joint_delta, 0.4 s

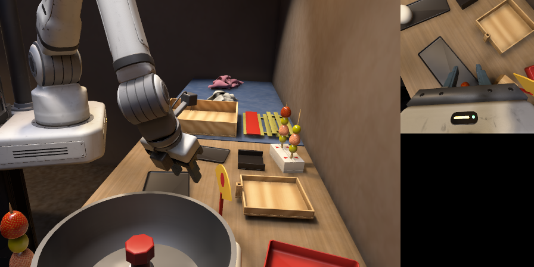R joints 64 35 118 45 47 38, 351 -337 103, 41 36 -84, 65 -76 -1, 42. Torso joints 546. Camera 222 -904 411, 25 90 -35, 97 -26 3

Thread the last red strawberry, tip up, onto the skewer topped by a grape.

R590551484487508416500
